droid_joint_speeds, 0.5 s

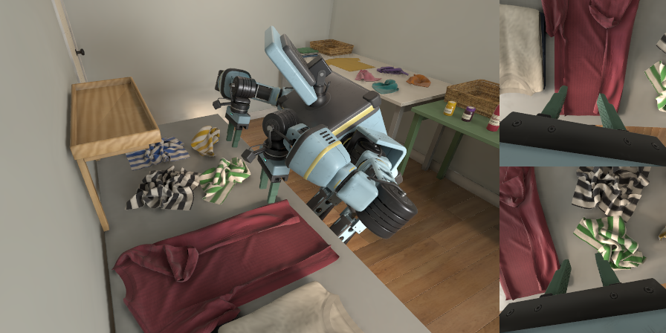R joints 135 25 -76 115 97 -101 82, 435 -61 1058, 25 4 -97, 15 -99 -1, 45. L joints 142 62 -79 118 107 -107 59, 425 294 1081, 14 0 -99, 0 -100 0, 55. Torso joints 362. Base. Camera 673 908 1611, -25 -79 -56, -95 30 0

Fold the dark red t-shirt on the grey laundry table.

[0.00, -0.01, 0.00, 0.00, 0.00, 0.00, 0.00, 0.59, 0.00, 0.01, 0.00, 0.00, 0.00, 0.00, 0.00, 0.50, 0.000, 0.000, 0.037, 0.034]
